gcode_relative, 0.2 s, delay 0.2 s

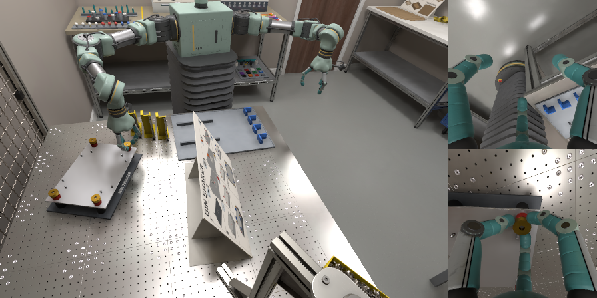R 503 -483 87, -1 0 -100, 84 54 -1, 26, tips 0 -21 146, 20 4 146, -15 15 146. L 487 424 179, 0 1 -100, 97 -23 0, 94, tips 0 55 146, 47 -27 147, -47 -27 147. Base. Camera 1299 -460 767, -65 33 -69, 40 91 6

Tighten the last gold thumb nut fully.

T1 G91 G1 X0.2 Y17.7 Z34.2 A0.1 B0.0 C4.7 S37.8
T1 M100 (index) -1.5 2.7 0.5
T1 M100 (middle) -1.6 -1.9 -0.3
T2 G91 G1 X0.0 Y0.0 Z0.0 A0.0 B0.0 C0.0 S93.3
